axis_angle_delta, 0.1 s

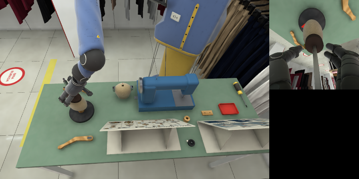R 897 -274 197, 13 -45 -89, 99 9 10, 74, tips 0 -50 177, 15 48 178, -15 46 178. Base. Camera 1094 238 904, -49 -30 -82, -55 83 3

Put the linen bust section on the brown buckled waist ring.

position: -0.1 0.5 0.5; gripper: 8.8; thumb: 0.0 -0.8 0.0; index: 0.0 0.9 0.0; middle: 0.0 1.1 0.0
